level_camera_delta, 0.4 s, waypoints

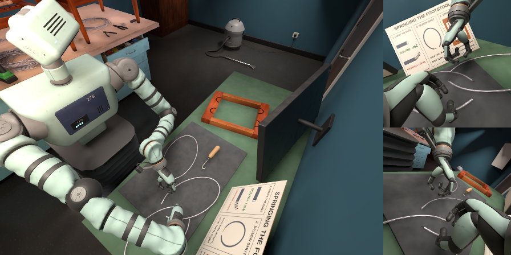R -67 764 199, -26 96 11, 36 -1 93, 9, tips 14 24 90, 15 54 91, 5 37 62. L -103 776 306, -15 93 -34, -91 0 42, 9, tips 14 -24 90, 15 -55 92, 5 -37 62. Base. Camera 834, 1 76 66, 100 -1 0

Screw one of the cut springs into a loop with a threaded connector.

R499499501500500500501t500499500i500500500m501500500 L501498500500500500501t500500500i499500500m499500500 B500500500
